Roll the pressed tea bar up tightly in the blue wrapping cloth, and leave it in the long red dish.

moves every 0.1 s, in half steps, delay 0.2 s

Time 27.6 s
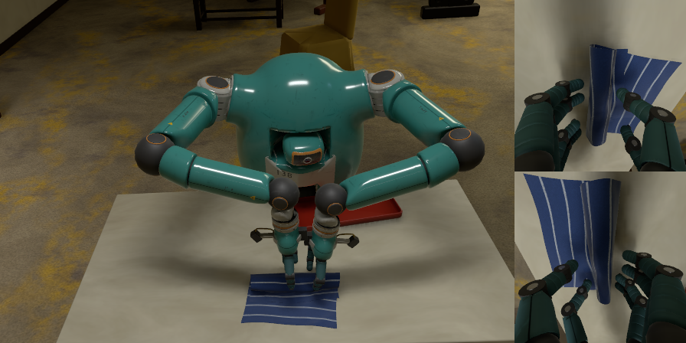C535 R504721453505600500503500600063t500459645i512539646m488540646e432647475 L519722454486599500497500400046t500532645i512469646m488469647e600647468

R499516482 L502480498
R499506478 L502492496
R499494474 L500496492498500500500
R499488476 L501496484494500500500
R499486478 L499496476492500500500
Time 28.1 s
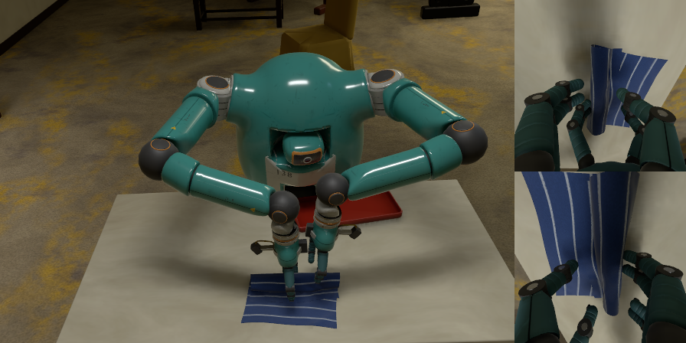C535 R504725448505600500503500600064t500459645i512540646m488540646e434649475 L520716453486599500497499400046t500532645i512469646m488469647e600644468

R501486486 L501496474492500502500
R502488494 L501496478494500502500
R500490502 L501498488496500500500
R500494506
hold
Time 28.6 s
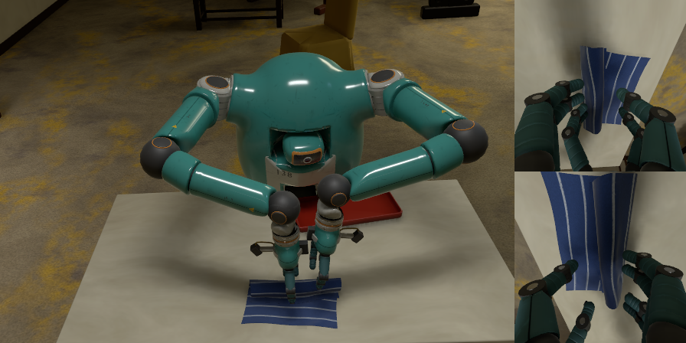C535 R504722445505600500503500600064t500459645i512540646m488540646e435647475 L520715447486599494497493400046t500532645i512469646m488469647e600643468

hold
hold
R500504506 L500498504496500500500
R500510510 L500498510490500502500
R499520512 L499498514482500501500
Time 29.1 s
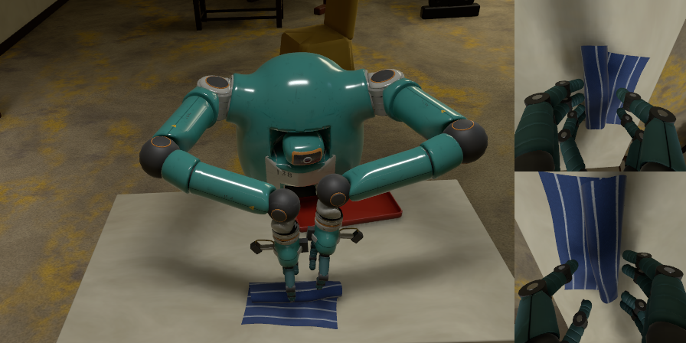C535 R504722446505600500503500600064t500459645i512540646m488540646e434647475 L520715447486599492497492400046t500532645i512469646m488469647e600643468

R499528512t500504500i500496500m500496500 L501498520478502501500e504484502
R500532508t500512500i500488500m500488500 L501498522474502501500
R500528502t500512500i500488500 L499498522472500501500
R500516498t500512500i500488500m500488500e504502498 L499498522474500501500
R500510500t500512500i500488500m500488500 L499498522476502501500
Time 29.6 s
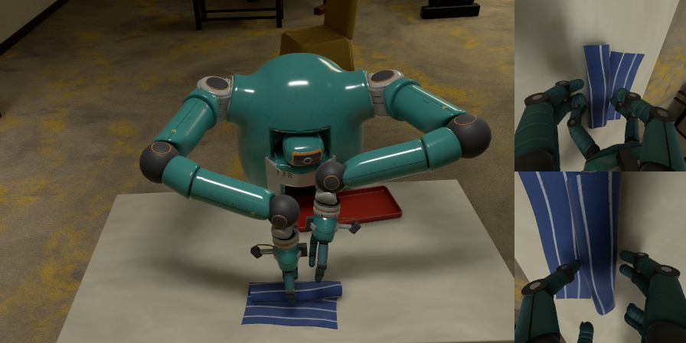C535 R504729448505600500503500600046t500468645i512531646m488531646e434651475 L520715452485595471497470405046t500532645i512469646m488469647e601640469

Rt500502500i500499500m500499500 L501500518482502501500
Rt500507498i500496499m500495499 L500500510488500501500
Rt500514496i500491497m500490497 L500500504
Rt500516495i500488497m500488497
L500500500500500500500
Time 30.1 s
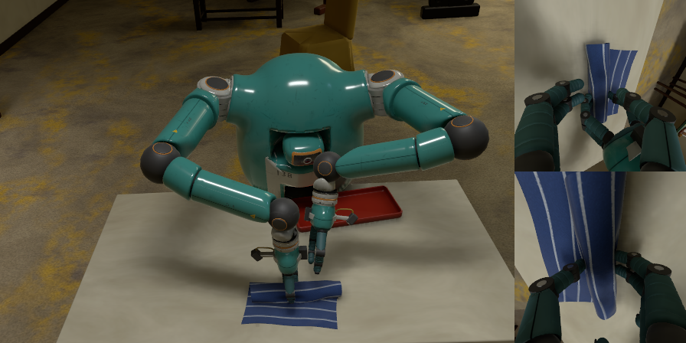C535 R504730448505600500503500600038t500472646i512526647m488527647e434651474 L520714455484589457496456410046t500532645i512469646m488469647e600641468

Rm500488497
hold
R500504500502500500500
R500502502508500500500 L500500504498500500500
R500500504514500501500 L500502506494500500500
R502498506522500499500 L500506510488500499500
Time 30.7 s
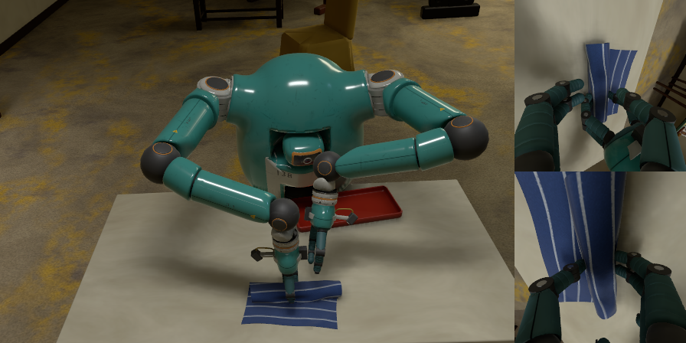C535 R504730448505600501503499600037t500472646i512526646m488527647e435651474 L520714456484589457496456410046t500532645i512469646m488469647e600641468

R502494508532500497500 L499508514486500501500e482506497
R502494508536500498500 L499508516484500501500
R502492506536500500500 L497506516484500501500
R502494508536500500500 L499508516484500501500
R502492508534500498500 L499506514484500501500
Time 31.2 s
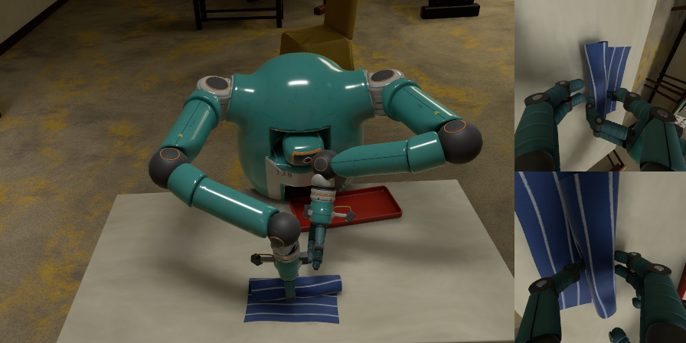C535 R504728451506595530503469595037t500472646i512526646m488527647e441655473 L520716459484582445497444417046t500532645i512469646m488469647e596644467

R502494508534500498500 L497508514484500499500
R502494508536500498500 L497510514484500499500
R500494506534500500500 L500514504486500501500
R500496506532500499500 L498518494490500502500
R502496506524500499500 L499524486494500500500e492514500
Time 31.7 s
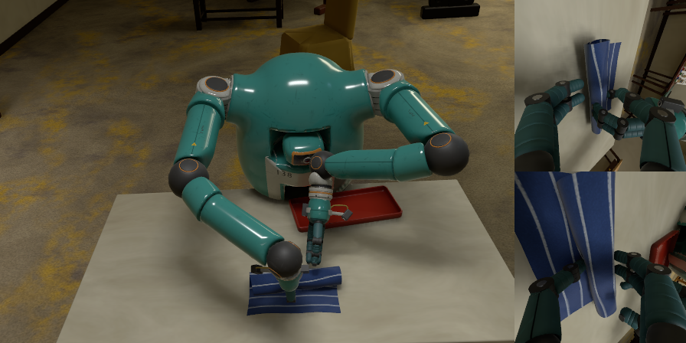C535 R504727454507579560503439579037t500472646i512526646m488527647e452662472 L519719462483573433497432427046t500532645i512469646m488469647e590650465

R502498504516500499500 L499528482496500500500t500496500i500504500m500504500e496512500
R500498502 L501522484t500488500i500512500m500512500
R500502502502500500500 L500514490498500500500m500512500
Lt500488500i500512500m500512500
R500500500 L500502500t500494500i500505500m500505500
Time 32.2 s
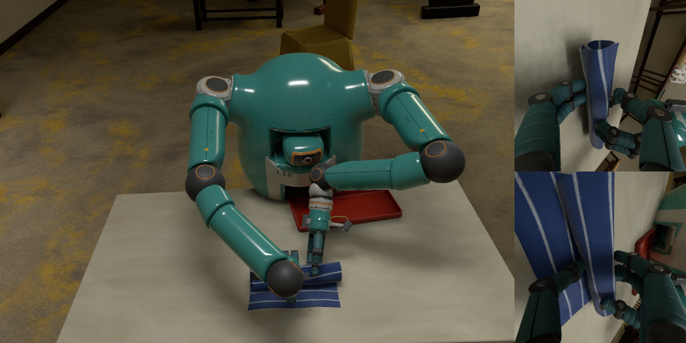C535 R504726455508570570502429571037t500472646i512526646m488527647e458666472 L519724458484570430497429429029t500523645i512477647m488477647e589654465

Lt500494498i500505498m500505498
R500500500 Lt500488496i500510497m500510497
Rt500511497i500493498m500492498 Lt500485494i500512496m500513496
R500498498t500501499i500501500m500500499
R500496496t500494500i500507500m500506500
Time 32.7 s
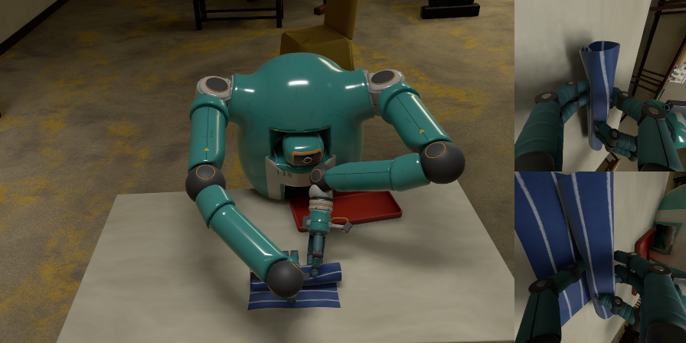C535 R504726455508570571502429571037t500472646i512526646m488527647e458666472 L519724458483570430497429430024t500521646i512480647m488480647e589654465

R498492496t500493500i500508500m500507500
R498486490498500500500t500493500
R499478484494500500500
R501472482490500502500t500493500i500507500m500507500e494468494 L500500498506500500500
R501472482484500501500e484464495 L500500496512500501500
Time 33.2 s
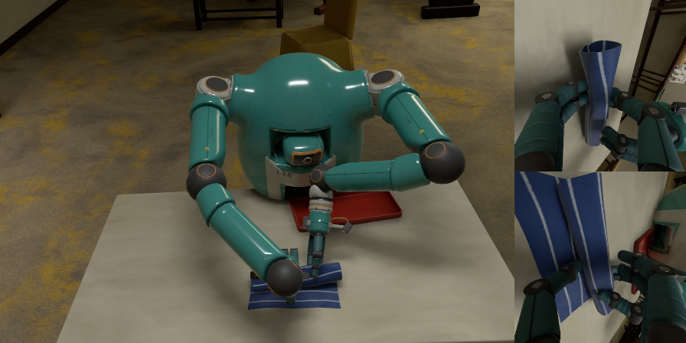C535 R504723452508572569502431572052t500464645i512534646m488534646e459664472 L519725458484570430497429429024t500521646i512480647m488480647e589654465

R498480490476500501500t500496500e460466498 L500500494522500499500
R498488500470500503500e444466501 L498500494530500497500
R498496508468500503500e440468503 L498502492534500498500
R500496510466500500500e442468507 L500500490536500500500
R500498510464500500500e448468510 L500502490536500500500
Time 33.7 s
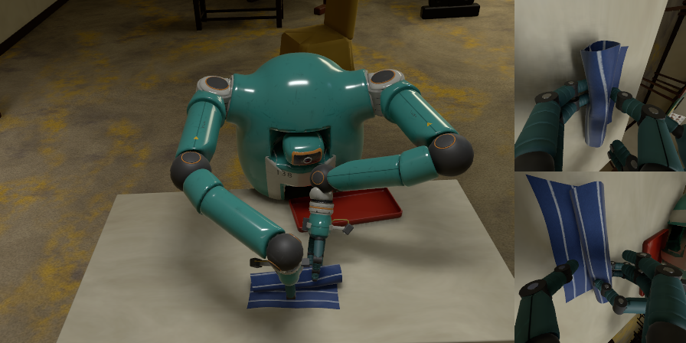C535 R504718450506586550503450586063t500459645i512539646m488539646e448654472 L519725457485584448496447415024t500520646i512480647m488480647e594648466

R500496510464500502500 L500500490536500498500
R500500510466500502500 L500502492536500498500
R500500510466500500500 L500500490536500498500m500512496
R500498510466500500500 L500502490536500498500t500492497i500507498m500507497
R500498508470500501500 L498500492534500500500t500503499i500497499m500497499
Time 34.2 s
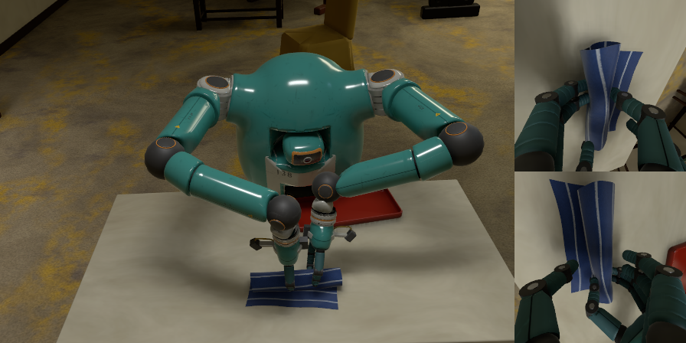C535 R504718452506598518503482598063t500459645i512539646m488540646e436646474 L519726455486597479496479402024t500520646i512480647m488480647e598644467

R500498506478500501500 L500502496526500499500t500510500i500490500m500490500
R500500504488500501500 L500500496516500499500t500512500i500489500m500488500
L500500498508500498500m500491500
Lt500504500i500496500m500496500
hold
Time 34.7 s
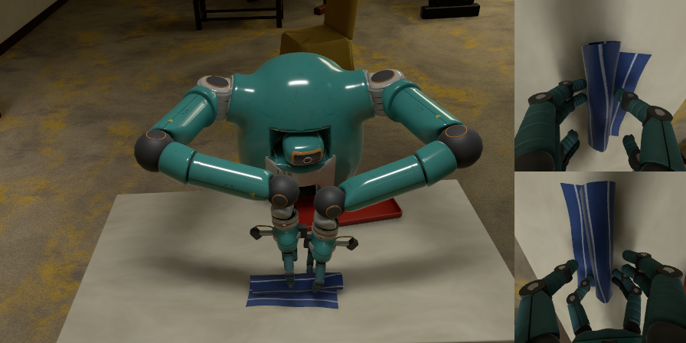C535 R504718453505600500503500600063t500459645i512539646m488540646e432643476 L519726454486599500496500400044t500531645i512470647m488470647e597646467

hold
R500508500 L502490500
R500518500 L502478498
R500530498e502510498 L504466498
R500536494498502500500 L504460498t500504500i500496500m500496500
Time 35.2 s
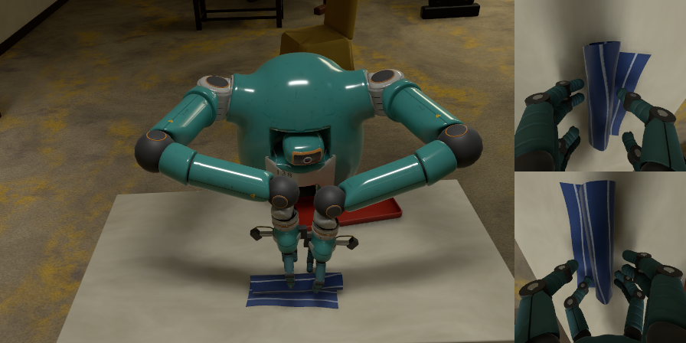C535 R504719453505600500503499600063t500459645i512539646m488540646e433644475 L519724454487599500496500400046t500532645i512469647m488469647e598644467

R499528488 L504468500502500502500t500509500i500491500m500491500
R499516482 L502480500t500508500
R499504478 L502492500500500500500
R499494474 L500498500
R499488474
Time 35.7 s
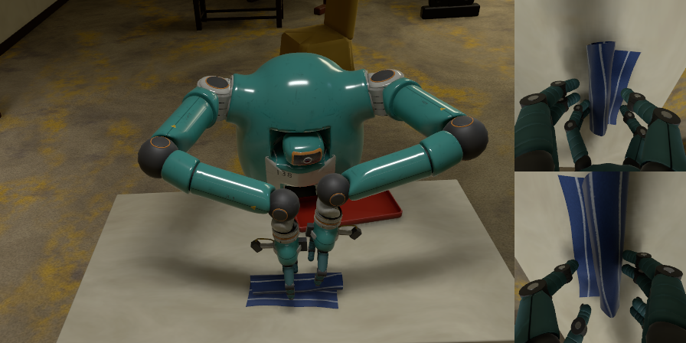C535 R504726449505600500504500600063t500459645i512539646m488540646e434647475 L520717454486599501496500400062t500540645i512461647m488461647e600641468

R499486478
R497482484 L500500498
R495476488500502500500 L498498492500502500500e494492500
R489472483500506500500 L495496472500506498500
R481472475500510500500 L492492450498510496500
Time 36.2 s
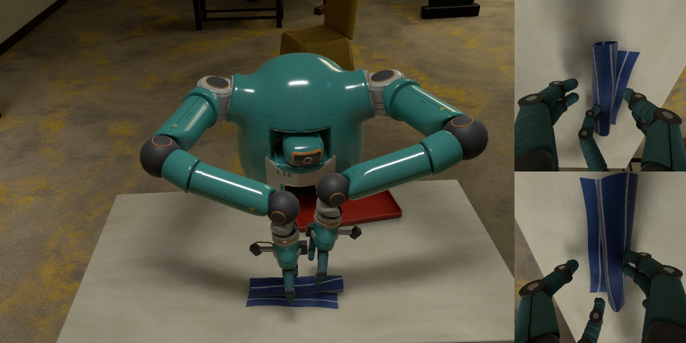C535 R503721444505600500505500600063t500459645i512539646m488540646e435646475 L520716453486599501496500400063t500541645i512460647m488460647e599640468

R474480463500514500500 L489492427498514494500
R468484453500518500500 L486494411498518494500
R466492450500520502500 L484496409498520494500
R464496448500520502500e504496498 L486498407498520494500
R466496448500518500500e504496498 L486498407498518494500
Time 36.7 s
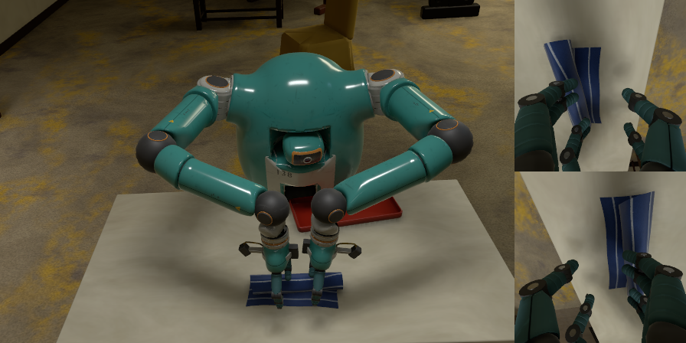C535 R496716433504600499519500598063t500459645i512539646m488540646e433644475 L517715433491600502481500402063t500541645i512460647m488460647e588642465

R468496451500518500500 L486498413496516494500
R476498461500514502500 L489498431496514494500
R485500475498508502500 L494498454496510496500
R493500488498504500500 L497500476
hold
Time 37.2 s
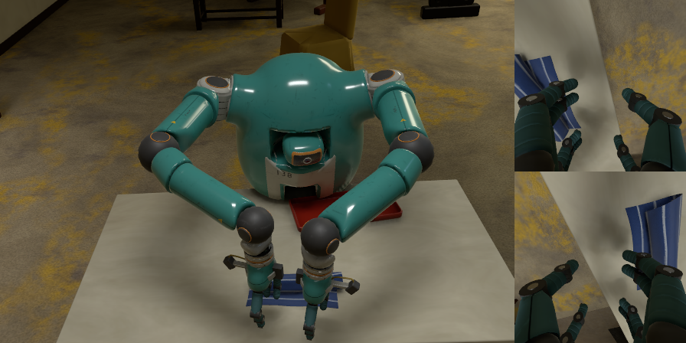C535 R488715422503600499533500595063t500459645i512539646m488540646e435644475 L514714413496600502467501406064t500541645i512460647m488460647e569647465

hold
hold
B499498502
L500500498 B495494507
B490488514
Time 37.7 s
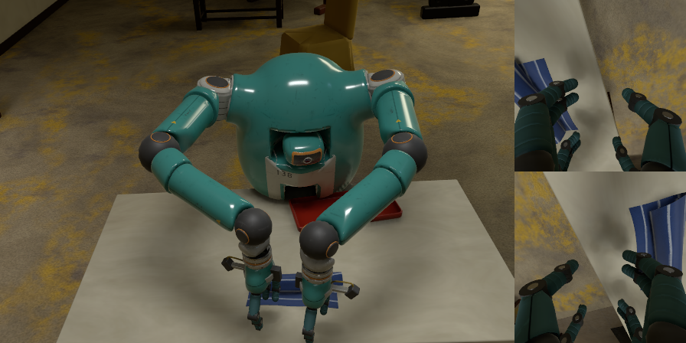C535 R488715421504600499533500594063t500459645i512539646m488540646e435644475 L514714412496600501467500406064t500541645i512460647m488460647e568647465

B485481521
R498498504500500500500 L498498504 B481475527
B478471532
B476468535
B475466537
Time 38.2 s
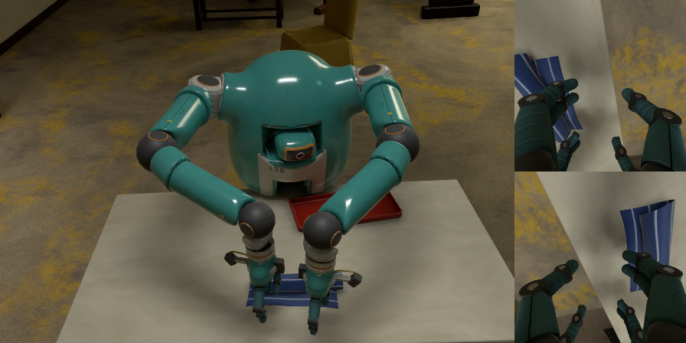C535 R490715428503600499525500597063t500459645i512539646m488540646e432644477 L517714421496600501476500403064t500541645i512460647m488460647e566647479

B474465539
B475465539
B476468536
B479471532
B482476527
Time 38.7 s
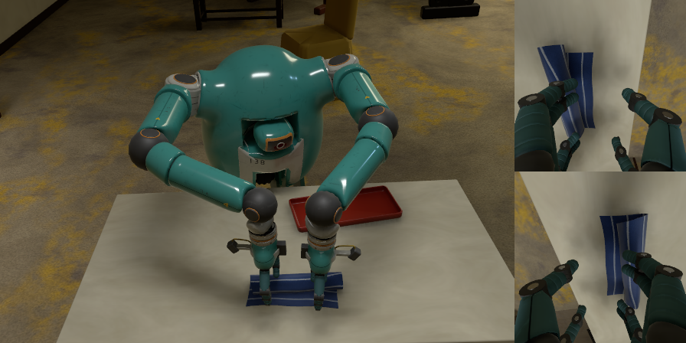C535 R491715440504600499510500599063t500459645i512539646m488540646e427644479 L519714437496600500490499401064t500541645i512460647m488460647e559647501

B486481521
B490487514
B495494507
hold
hold
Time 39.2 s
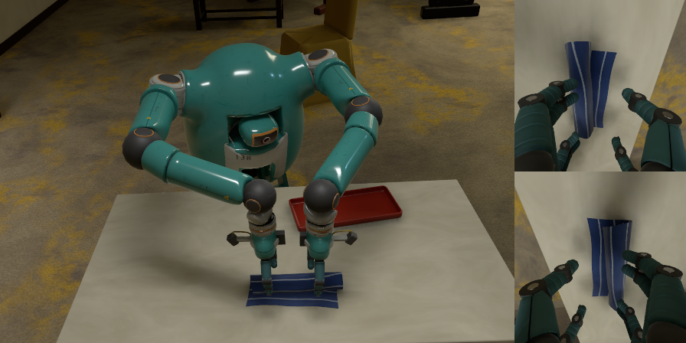C535 R491715445504600500503500600063t500459645i512539646m488540646e425644480 L519714444496600500497499400064t500541645i512460647m488460647e555647511

hold
hold
hold
R500496504 L500496502
R500494508 L500494506
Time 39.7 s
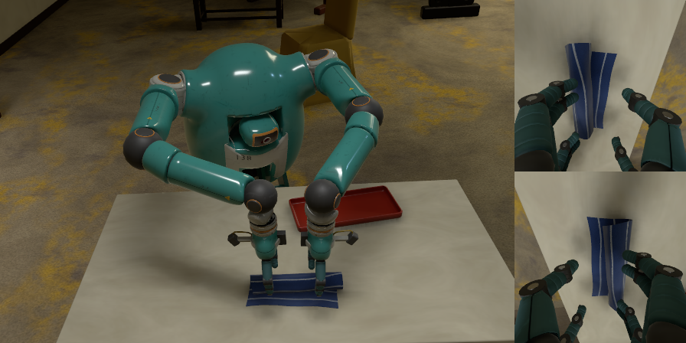C535 R491715445504600500503500600063t500459645i512539646m488540646e425644480 L519714444496600500497500400064t500541645i512460647m488460647e555647511

R499496514 L499496514
R499500522500502500500 L499500522500502500500
R499510524 L499510524
R499520524 L499520524
R499526520 L497526522502502500500
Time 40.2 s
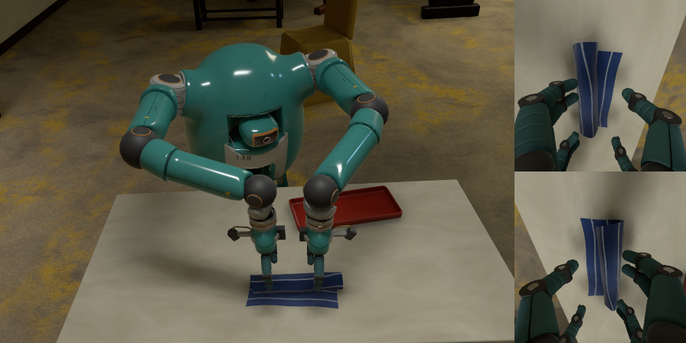C535 R491715450504600500504500600063t500459645i512539646m488540646e422644480 L519714448496600499496499400064t500541645i512460647m488460647e560646512

R499526516500502500500 L499524516
R500522510 L500520510
R500514506 L500514504
R500508502 L500508502
hold
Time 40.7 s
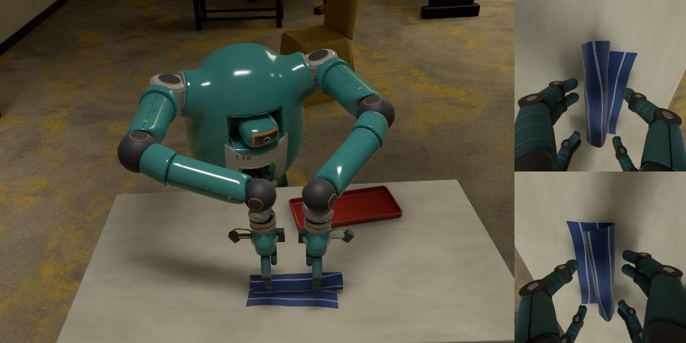C535 R491721454504600499505500600063t500459645i512539646m488540646e421646480 L519720452496600500495500400064t500541645i512460647m488460647e563648513

R500500500
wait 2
R500504498 L500506498
R502510494 L500510494
R501514488 L501514488
R501514482502498500500 L501514482
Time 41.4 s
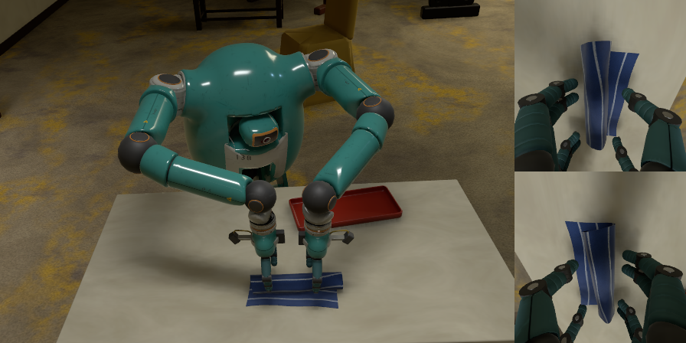C535 R491722453504600500505500600063t500459645i512539646m488540646e422647480 L519722452496600500495500400064t500541645i512460647m488460647e562649513

R499508476 L499508476
R499500472 L497500472
R499496470 L499496470
R499496470 L499496470
R499496470 L497496470
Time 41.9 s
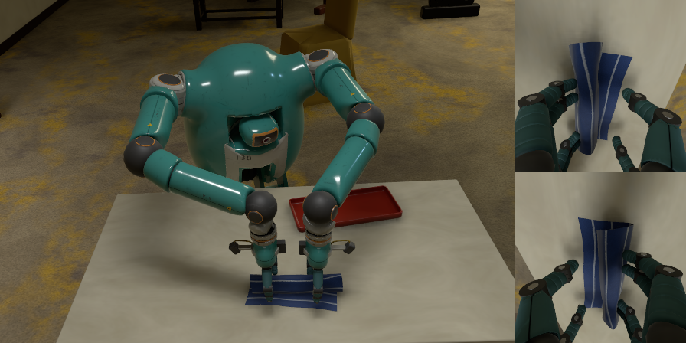C535 R491724446504600501504499600063t500459645i512540646m488540646e425650480 L518723445496600501495500400064t500541645i512460647m488460647e554652511

R499494474e514494501 L497494472
R499490486 L499490484
R500484498 L500484496
R501486512 L501486512
R501488522 L501490522
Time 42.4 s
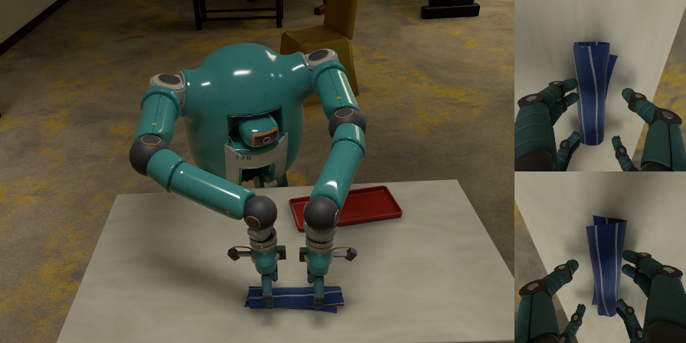C535 R491722441504600501504499600063t500459645i512540646m488540646e427648480 L518721440496600501495500400064t500541645i512460647m488460647e545653510

R501494522 L503494524
R501498518 L501498518
L500500510500500500500
hold
hold
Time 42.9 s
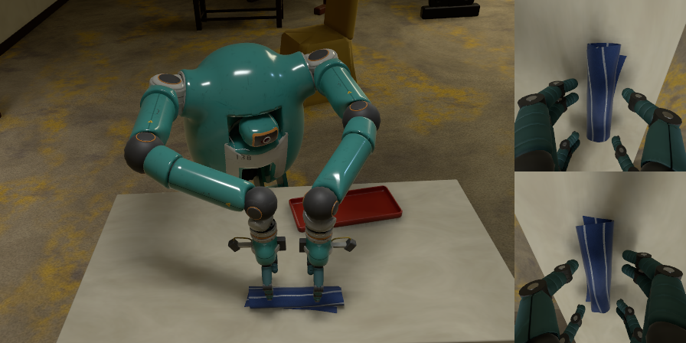C535 R491720446504600500504500600063t500459645i512539646m488540646e425647480 L518719445496600500495500400064t500541645i512460647m488460647e554650511

hold
R504510498500502500500 L504510496
R508522496 L510520494
R508534494498502502500 L510534494500502500500
R506540494t500504500i500496500m500496500 L508540494t500496500i500504500m500504500
R504534498t500512500i500488500m500488500 L504534496t500488500i500512500m500512500
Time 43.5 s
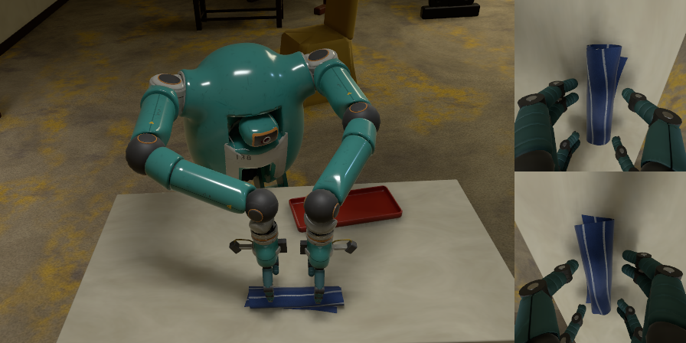C535 R492723445503600500505500600063t500459645i512539646m488540646e427650480 L520722444496600500495500400064t500541645i512460647m488460647e553653511

R502524500t500512500i500488500m500488500 L500524498t500488500i500512500m500512500
R500514500t500512500i500488500m500488500 L500512500t500488500i500512500m500512500
Rt500512500i500488500m500488500 Lt500488500i500512500m500513500
R500496500t500503500i500498500m500498500 L500496500t500497499i500503499m500503499
R500490500t500510497i500493498m500494498 L500490500t500490497i500507498m500508498
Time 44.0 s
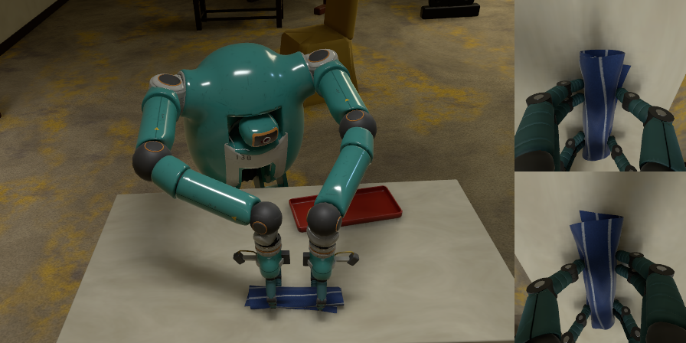C535 R493730445503600499506500600039t500471646i512528647m488527647e428653480 L520729443496600500494500400039t500528646i512472647m488472647e552656511

R500472502t500516495i500488497m500489497 L500472502t500484495i500512496m500512496
R504454506t500517495i500487497m500487497e494468500 L504454504i500513497m500514497
R513446521e498462500 L513446521500498500500t500484496
R522448537502498500500e502466500 L524448539500496500500
R534450552500494500500 L534450556500494500500
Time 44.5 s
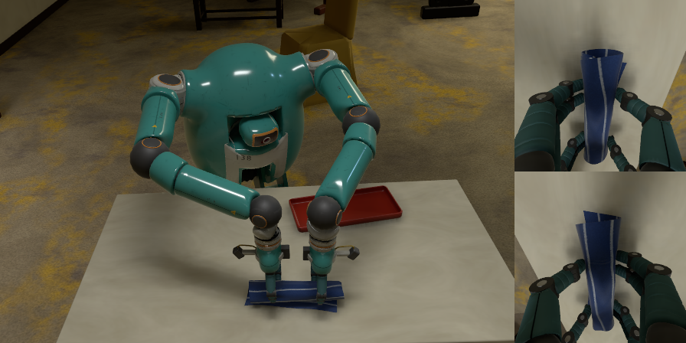C535 R493723446503600499506501600038t500472646i512527647m488527647e427647480 L521722444497600500494500400038t500528646i512473647m488473647e557650511

R541452562500494500500 L541452568502494500500t500484495
R543458566502494500500 L545456572502494500500
R545462568502494500500 L545462574502494502500
R547474572500494500500 L547474578502492502500
R549486574500492500500 L550486582500492500500
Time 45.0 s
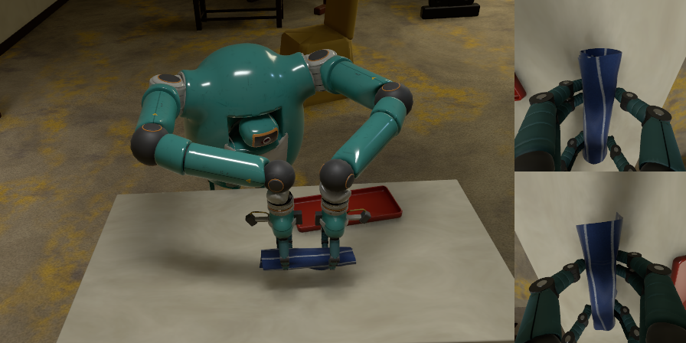C535 R504710462503600500501500600038t500472646i512527647m488527647e432640481 L531709461497600500499500400038t500528646i512473647m488472647e581639522

R551496576502492500500e544490508 L550494584502492500500e569476561
R551500578502492500500 L552498584502492500500
R551500578500492500500 L552500586502492500500
R551502578500494500500 L552502586502492500500m500514496
R551500578500494500500 L552500584500492500500
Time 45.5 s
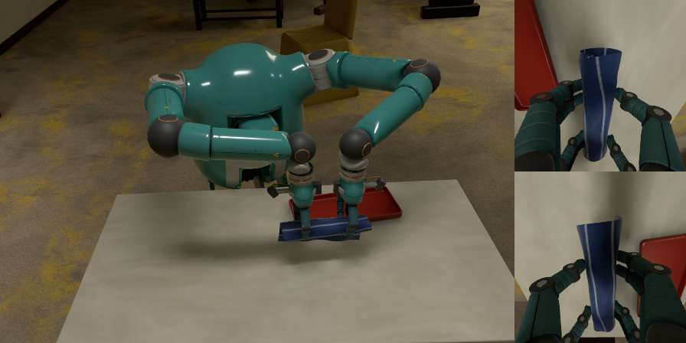C535 R518707483503600500494500600038t500472646i512527647m488527647e444638483 L545706484497600499506499400038t500528646i512473647m488472647e600634539

R553502578500492500500 L552500586500492500500
R551502576500492500500e559494523 L550500584502494500500
R547500570500494500500 L547498578502494500500
R538500556502496500500 L537498562502494500500
R524500537502496500500 L524500541
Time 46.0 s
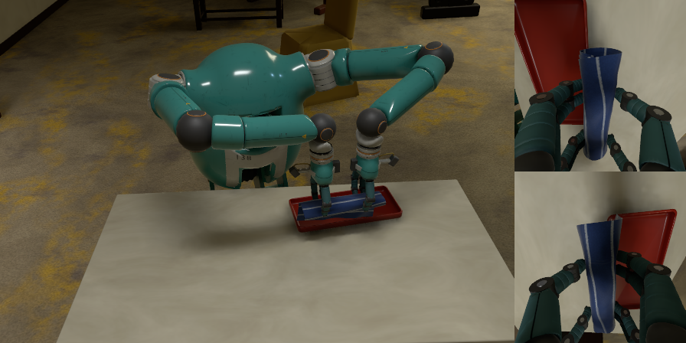C535 R532707504503600500487500599038t500472646i512527647m488527647e460637489 L559706508497600499512499401038t500528646i512473647m488473647e613631563

R511500519500498500500 L511500521502498500500
hold
L500500500
hold
hold
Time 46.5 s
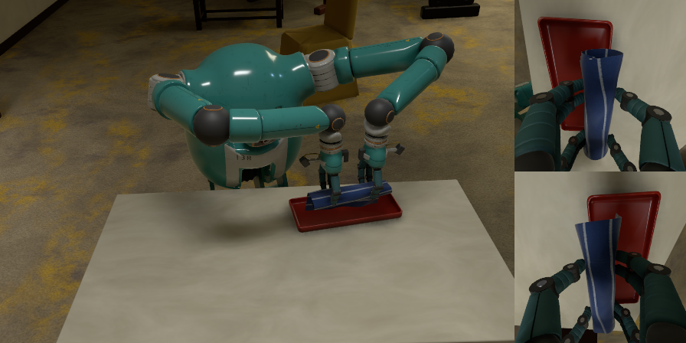C535 R537707511503600501485500599038t500472646i512527647m488527647e464638491 L563706515497600499515500401038t500528646i512473647m488473647e615631570

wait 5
R500510500 L502508502
R502522500 L504520502
R502534506 L504534508
R499540514 L503542516
R497542524 L501542526500500502500
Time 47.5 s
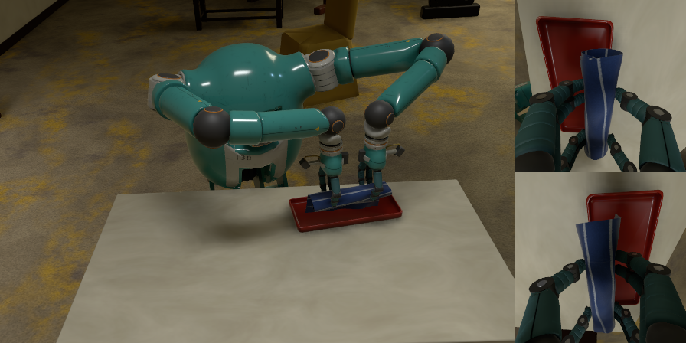C535 R537711512504600501485500599038t500472646i512527647m488527647e465640491 L564709516497600500515500401038t500528646i512473647m488473647e615632569

R495542532e512514507 L498540534e505504514
R492540534 L496538538
R493536532 L496534536
R493536530 L497534532
R495532524m500488497 L497532526m500513497
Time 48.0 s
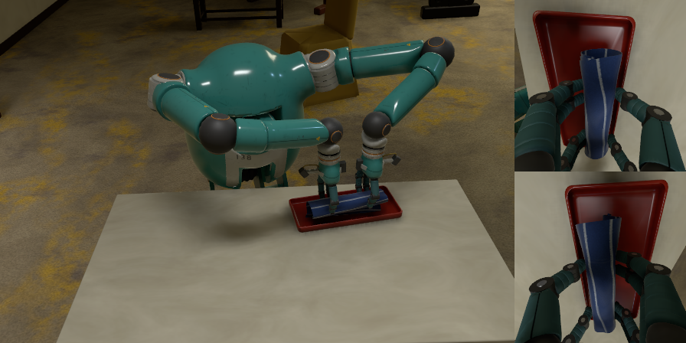C535 R536722519504600501485500599038t500472646i512527647m488527647e467645492 L563721524496600499515500401038t500528646i512473647m488473647e616635572

R495526516498500502500t500511497i500492498m500493498 L499524518t500490497i500507498m500508498
R496518510t500500499i500502499m500502499 L499516512t500501499i500498499m500498499
R498510506500500500500t500492499i500508499m500508499 L500510506t500508500i500492500m500492500
Rt500491500i500509500m500509500 L500504502t500509500i500491500m500491500
Rt500491500i500508500 Lt500508500m500492500
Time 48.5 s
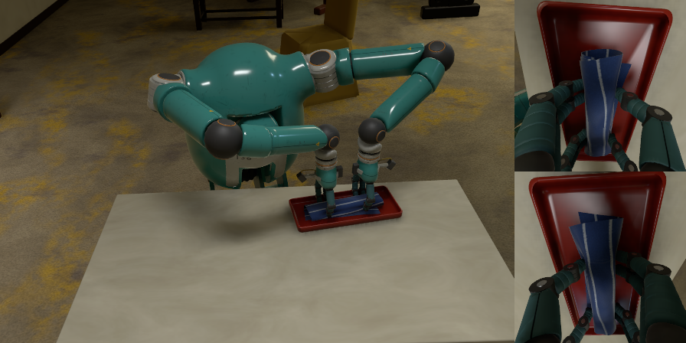C535 R535728524503600500485501599040t500471646i512528647m488528647e469649493 L562728529496600500515500401040t500529645i512472647m488472647e617637572

Rt500496500i500503500m500503500 Lt500503500m500496500
Rt500499500 Lm500499500
hold
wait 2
R500490500 L500492500
R498478500 L500480500
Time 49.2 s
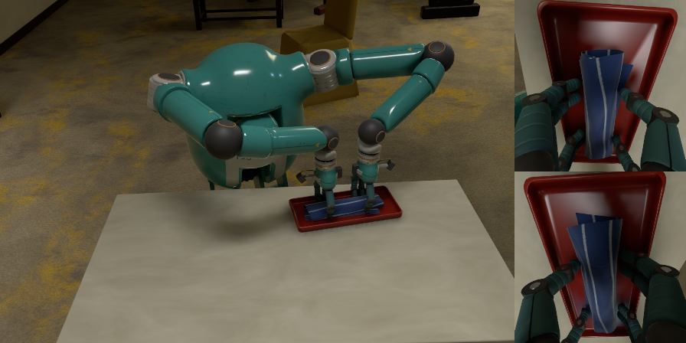C535 R535729524503600500485500599056t500463646i512536647m488536646e469649493 L562728529496600500515500401056t500537645i512464647m488464647e617637573

R498462500 L502460498
R496446496 L506444496
R487430485 L518432491
R475424475e467450484 L533426483
R466426462e451450480 L547428476
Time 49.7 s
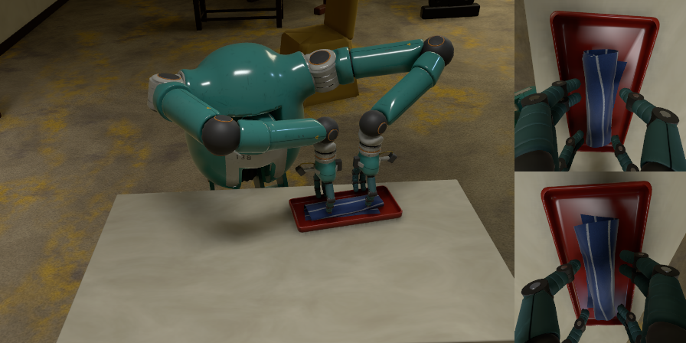C535 R534719524504600500485500599056t500463646i512536647m488536646e466642492 L564718528496600499515500401056t500537645i512464647m488464647e617632578

R456432454e441460477 L561434469
R452440448e437468479 L568442465
R452452448e439474483 L568452465500500498500
R464466462 L553466472
R477482477 L537480482
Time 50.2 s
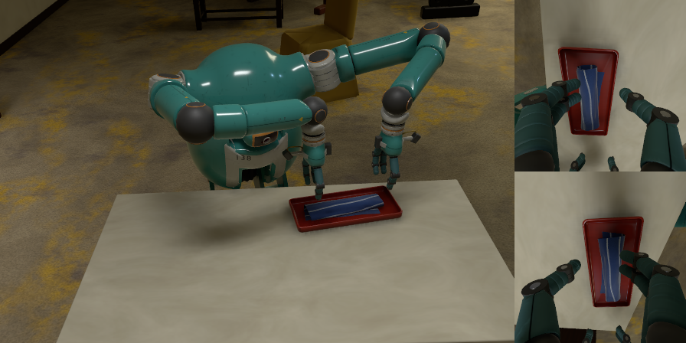C535 R523700511504600500485501599056t500463646i512536647m488536646e450631486 L579699521496600499515500401056t500537645i512464647m488464647e617627586

R490492490 L520490491
hold
hold
hold
hold
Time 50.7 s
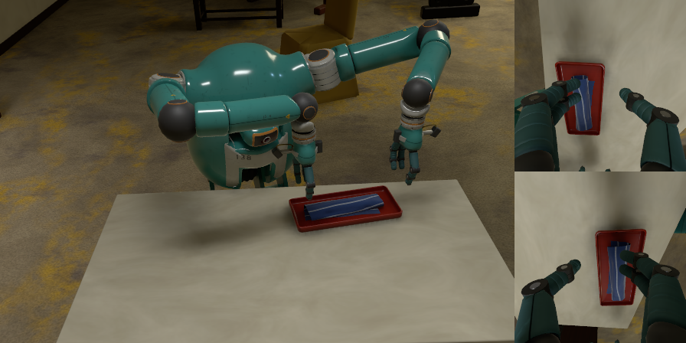C535 R519696507503600500485501599056t500463646i512536647m488536646e446630485 L586695517496600499515500401056t500537645i512464647m488464647e617627586

hold
hold
hold
hold
hold
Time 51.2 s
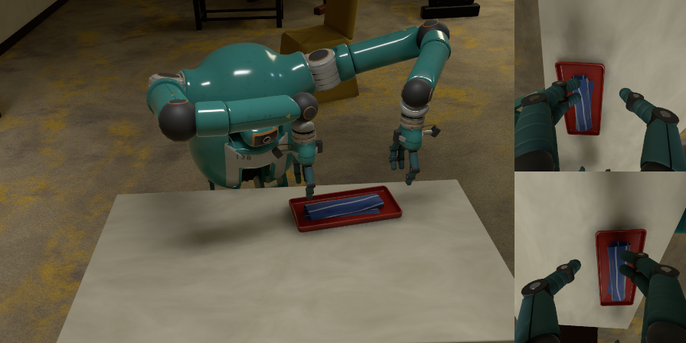C535 R519696507503600500485501599056t500463646i512536647m488536646e447630485 L586695517497600499515500401056t500537645i512464647m488464647e617627586

hold
hold
hold
hold
hold
